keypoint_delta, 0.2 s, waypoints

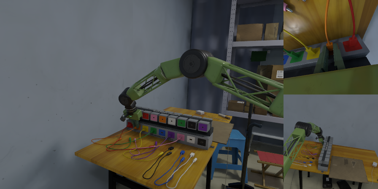R -28 433 1169, 21 92 33, -84 0 54, 16. Base. Camera 472, 0 18 98, 100 -1 0

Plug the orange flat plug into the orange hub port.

R501501501514498494489498510 B500500499
